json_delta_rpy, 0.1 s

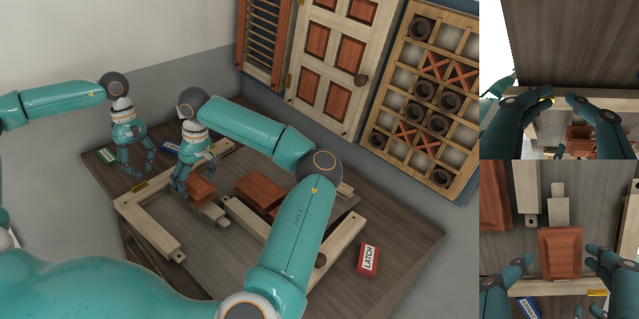R 480 -14 90, 0 0 -100, -87 49 0, 80, tips 0 -49 145, 12 48 147, -12 48 146. L 510 154 63, -18 -29 -94, 85 -52 0, 18, tips 0 18 146, 12 -17 147, -12 -17 147. Base. Camera -155 -243 742, 75 14 -65, 24 -97 6

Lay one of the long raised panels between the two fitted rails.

{"right": {"position": {"x": 5.2, "y": -16.1, "z": 5.9}, "grip": 0.77}, "left": {"position": {"x": -0.4, "y": 0.7, "z": 0.9}}}
